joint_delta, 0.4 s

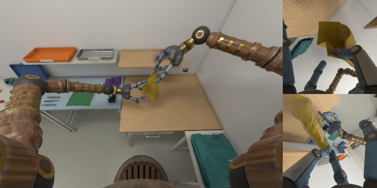R joints 57 91 -87 108 119 -58 -42, 669 -104 1289, 4 67 -74, 4 74 67, 0, tips 0 -7 181, 115 0 177, 1 6 182, -116 0 177. L joints 42 81 -129 91 23 39 -50, 645 -14 1048, 2 -98 -19, 100 2 0, 40, tips 0 30 178, 145 0 158, 0 -30 178, -145 0 158. Torso joints 493. Base. Head 0 52. Camera 114 -1 1730, 61 0 -79, 0 -100 0

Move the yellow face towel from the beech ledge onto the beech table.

R500500500500500500499500t500533476i500500500m499453464r500500500 L498499500495499503502493t500495498i499500501m500507497r501500501 B500500500 E500500
